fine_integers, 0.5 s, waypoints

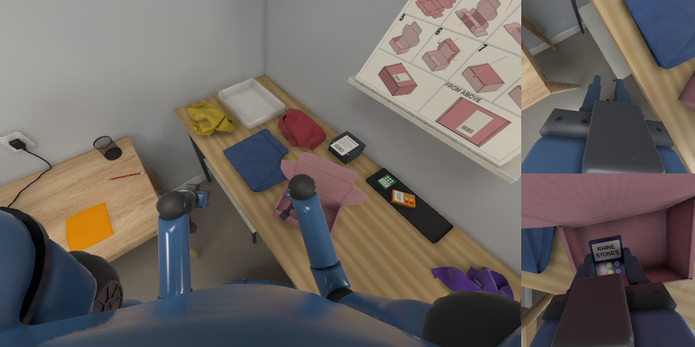R 460 -112 86, 28 -14 -95, -41 -91 1, 54. L 430 250 133, 57 0 -82, 0 -100 0, 28. Base. Camera 101 8 799, 55 5 -83, 9 -100 0
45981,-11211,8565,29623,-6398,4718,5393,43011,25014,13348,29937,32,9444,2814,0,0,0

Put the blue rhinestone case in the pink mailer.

46705,-10342,1965,29899,-6396,3974,6893,43023,24976,13397,29945,-83,9441,2814,3,-8,9
